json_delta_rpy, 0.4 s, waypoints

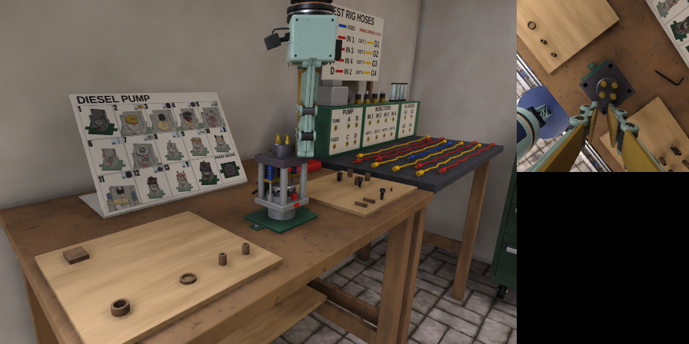R 574 -96 161, 0 0 -100, 73 -68 0, 20. Camera 141 435 283, 71 -65 -26, -68 -74 1

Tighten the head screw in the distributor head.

{"arm": {"position": {"x": 3.1, "y": -12.7, "z": -0.4}, "rotation": {"roll": 0.1, "pitch": 0.0, "yaw": 0.0}, "grip": 0.10}}
